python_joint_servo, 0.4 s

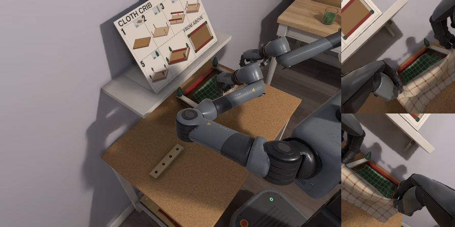R joints 83 88 -97 130 43 -45 75, 569 -202 183, 9 1 -100, 98 16 9, 0, tips 17 40 122, 24 56 124, 6 54 123, -14 42 57. L joints 78 40 -81 119 41 -94 105, 537 -22 183, 9 4 -100, -98 -17 -9, 0, tips 17 -43 122, 24 -53 124, 6 -54 124, -14 -42 57. Torso joints 645. Base. Camera -42 614 1058, 55 -32 -77, -59 -80 -9
right.servo_j([1.452, 1.536, -1.700, 2.265, 0.756, -0.784, 1.305])
right.gripper.move(0.000)
right.move_thumb(0.017, 0.040, 0.122)
right.move_index(0.024, 0.056, 0.124)
right.move_middle(0.006, 0.054, 0.123)
right.move_ring(-0.014, 0.042, 0.057)
left.servo_j([1.364, 0.705, -1.408, 2.072, 0.713, -1.643, 1.830])
left.gripper.move(0.000)
left.move_thumb(0.017, -0.043, 0.122)
left.move_index(0.024, -0.053, 0.124)
left.move_middle(0.006, -0.054, 0.124)
left.move_ring(-0.014, -0.042, 0.057)
torso.move(0.645)
base.move(0.000, 0.000, 0.000)

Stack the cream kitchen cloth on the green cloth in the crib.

right.servo_j([1.435, 1.475, -1.691, 2.186, 0.733, -0.763, 1.313])
right.move_thumb(0.018, 0.048, 0.119)
right.move_index(0.024, 0.050, 0.122)
right.move_middle(0.006, 0.052, 0.122)
right.move_ring(-0.013, 0.043, 0.057)
left.servo_j([1.369, 0.700, -1.430, 2.008, 0.685, -1.592, 1.806])
left.move_thumb(0.018, -0.050, 0.119)
left.move_index(0.024, -0.048, 0.122)
left.move_middle(0.006, -0.050, 0.122)
left.move_ring(-0.013, -0.042, 0.057)
torso.move(0.647)
